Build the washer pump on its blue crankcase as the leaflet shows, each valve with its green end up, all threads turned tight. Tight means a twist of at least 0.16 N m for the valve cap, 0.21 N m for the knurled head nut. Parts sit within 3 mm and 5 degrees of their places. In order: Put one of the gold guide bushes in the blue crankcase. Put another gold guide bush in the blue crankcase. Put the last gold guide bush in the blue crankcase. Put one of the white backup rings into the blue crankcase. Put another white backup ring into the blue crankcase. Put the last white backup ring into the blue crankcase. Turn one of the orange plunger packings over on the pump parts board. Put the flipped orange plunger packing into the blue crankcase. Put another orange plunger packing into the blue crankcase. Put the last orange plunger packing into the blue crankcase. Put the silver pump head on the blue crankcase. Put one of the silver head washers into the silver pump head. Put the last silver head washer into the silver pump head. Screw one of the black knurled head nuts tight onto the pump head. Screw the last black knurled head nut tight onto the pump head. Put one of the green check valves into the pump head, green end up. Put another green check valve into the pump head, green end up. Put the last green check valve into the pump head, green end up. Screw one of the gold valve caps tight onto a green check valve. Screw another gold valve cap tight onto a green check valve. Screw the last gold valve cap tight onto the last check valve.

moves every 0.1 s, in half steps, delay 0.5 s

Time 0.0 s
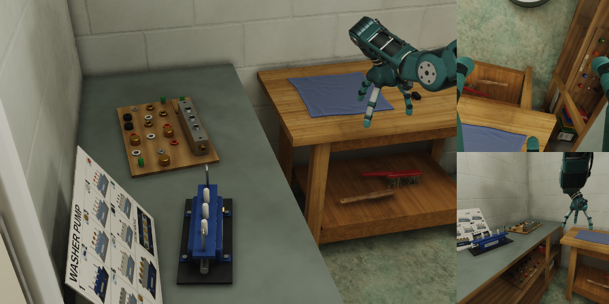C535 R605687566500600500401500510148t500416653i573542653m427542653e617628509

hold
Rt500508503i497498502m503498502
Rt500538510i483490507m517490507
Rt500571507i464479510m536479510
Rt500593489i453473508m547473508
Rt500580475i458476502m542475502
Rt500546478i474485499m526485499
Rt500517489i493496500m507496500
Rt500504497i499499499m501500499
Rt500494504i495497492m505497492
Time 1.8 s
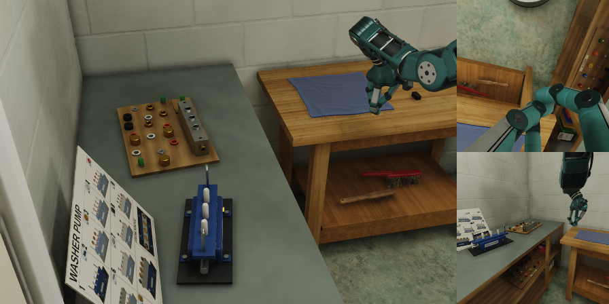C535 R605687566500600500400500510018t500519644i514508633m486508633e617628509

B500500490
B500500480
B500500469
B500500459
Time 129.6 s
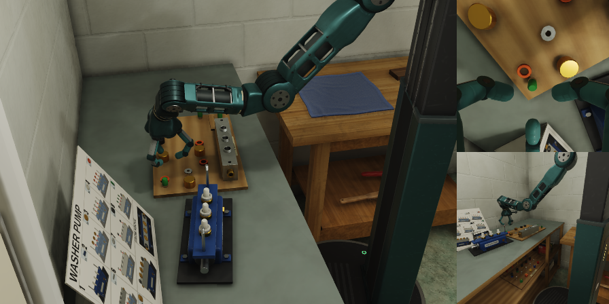C535 R453711541499600500551501414049t500467637i528516637m472516637e526657543

hold
R500500500
hold
hold
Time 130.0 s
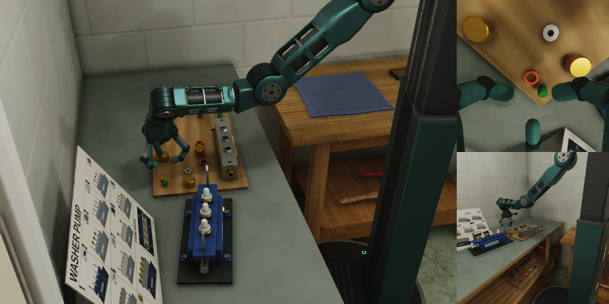C535 R451714543500600501538501408049t500467637i528516637m472516637e521652542

R500506500e500508500
R500520500e500522500
R500536500e500536500
R500540500e500540500
R500532500e500536500
R500518500e500520500
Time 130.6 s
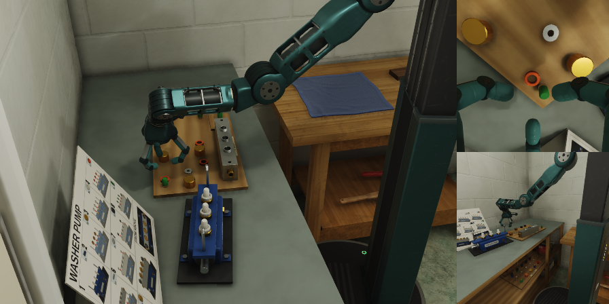C535 R451715543500600501538501408049t500467637i528516637m472516637e521652542

R500506500
hold
hold
hold
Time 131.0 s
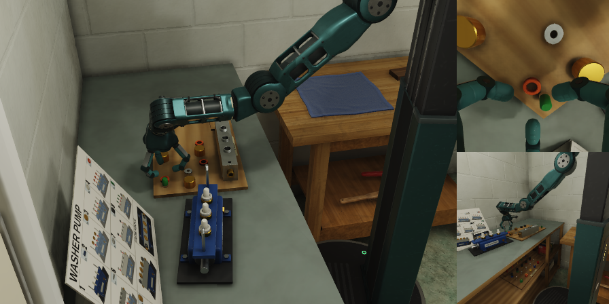C535 R451723543500600501538501408049t500467637i528516637m472516637e521660542

R500518500497500500500t500504500i497498500m503498500
R499534498t500505500i496497500m504498500
R500536500m504497500
R500530500t500505500i496497500m504497500
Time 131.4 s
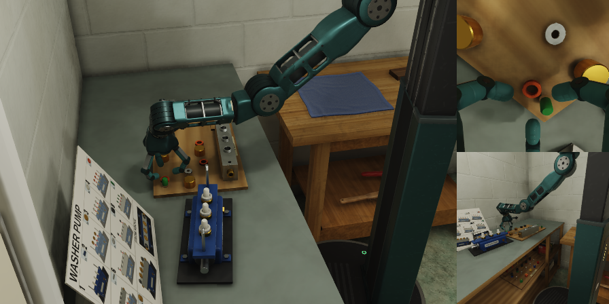C535 R451724543500600501538501408049t500467637i528516637m472516637e521661542

R500522500t500505500i496497500m504497500
R499512498i496497500m504497500
R500506500t500503500i496497500m504497500
R502508499t500502500i496498500m504498500
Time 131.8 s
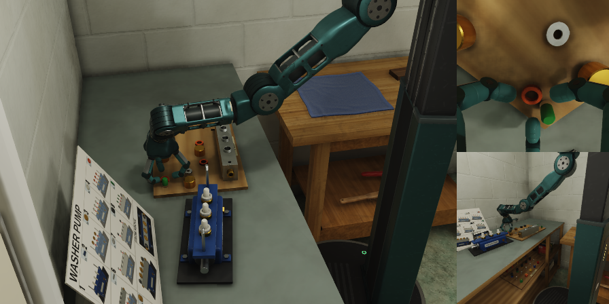C535 R450729543500600500538500408041t500472637i525514637m475514637e520660542

Rt500503500i496498500m504498500
Rt500503500i496498500m504498500
Rt500503501i496498501m504498501
Rt500499500i499500500m501500500
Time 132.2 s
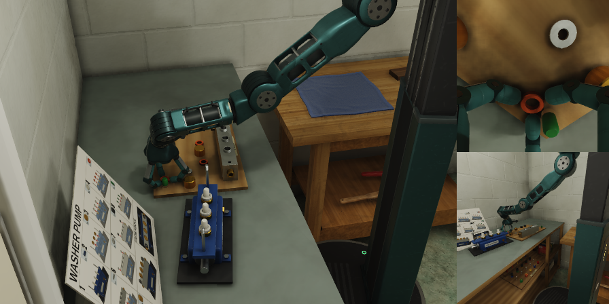C535 R450732543500600500538500408030t500476636i520512636m480511636e519658542

Rt500501499i497498498m503498498
R501508502m504498497
Rt500503498i496498497
R503502500i496497498m504497498
R503498500
